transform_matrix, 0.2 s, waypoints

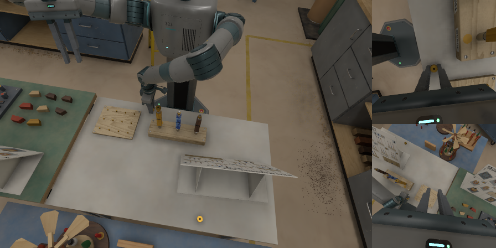R 533 -303 1289, 37 13 -92, 34 -94 0, 25. L 373 -114 835, 0 0 -100, 100 -1 0, 24. Base. Camera 998 110 1756, -52 -2 -85, -15 99 7
right matrix: 0.865 0.343 0.366 0.533 0.316 -0.939 0.134 -0.303 0.390 0.000 -0.921 1.289; gripper: 0.025
left matrix: 0.009 1.000 -0.004 0.373 1.000 -0.009 0.001 -0.114 0.001 -0.004 -1.000 0.835; gripper: 0.024
base: 0.000 0.000 0.000

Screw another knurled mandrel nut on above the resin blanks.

right matrix: 0.865 0.343 0.367 0.533 0.317 -0.939 0.132 -0.302 0.390 0.002 -0.921 1.289
left matrix: 0.004 1.000 0.000 0.373 1.000 -0.004 0.004 -0.114 0.004 0.000 -1.000 0.845; gripper: 0.000
